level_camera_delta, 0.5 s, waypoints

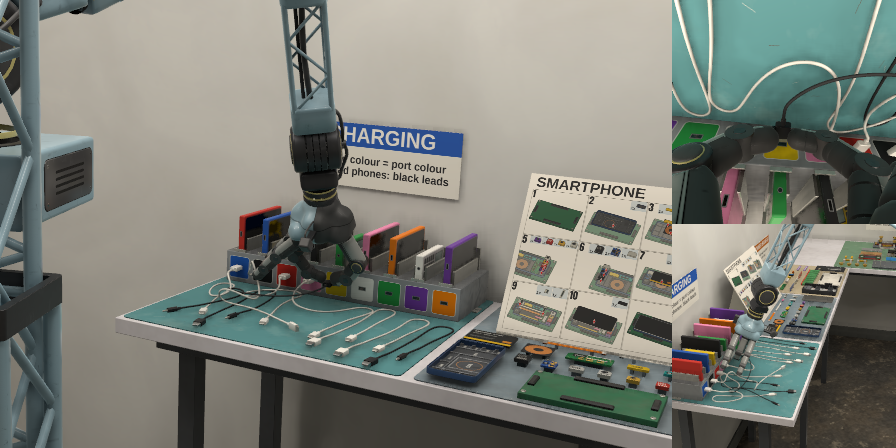R 7 447 1683, 12 93 35, -94 -1 35, 8, tips 0 -17 159, 30 126 155, 0 14 161, -30 126 155. Camera 495, 1 20 98, 100 -5 0

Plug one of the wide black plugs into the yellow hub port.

R485487445499528504492t500511493i500500500m500482490r500499501
